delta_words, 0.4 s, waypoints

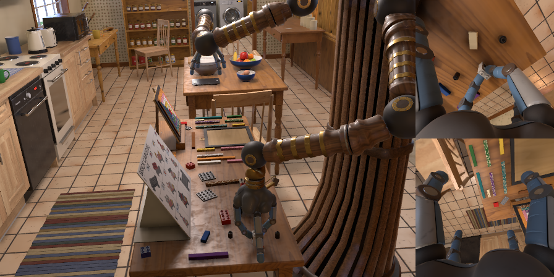R -18 523 2236, 0 100 0, -83 0 -56, 195, tips 0 -110 179, 109 0 179, 0 109 179, -109 0 179. L 119 796 1069, 0 100 0, 100 0 2, 10, tips 0 15 179, 141 0 162, 0 -15 178, -140 0 163. Base. Camera 1598, -2 39 92, 100 4 0

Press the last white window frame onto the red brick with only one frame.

R right 0t500500500i500500500m500500500r500500500 L up 13 close 10t500487492i487500509m500518489r512500508 B500500500
